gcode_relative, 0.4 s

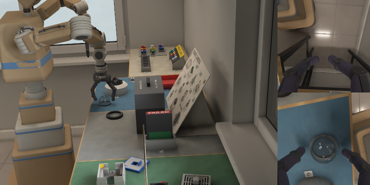R 365 -263 792, 0 -1 -100, -92 39 0, 76, tips 0 -47 146, 0 46 147. L 334 339 867, 0 0 -100, 9 100 0, 17, tips 0 17 146, 0 -17 147. Base. Camera 229 -2093 1526, 16 92 -36, 98 -19 -6

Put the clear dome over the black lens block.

T1 G91 G1 X0.0 Y-1.0 Z-7.6 A0.4 B-0.2 C0.0 S76.9
T2 G91 G1 X0.0 Y0.0 Z0.0 A0.0 B0.0 C0.0 S17.6
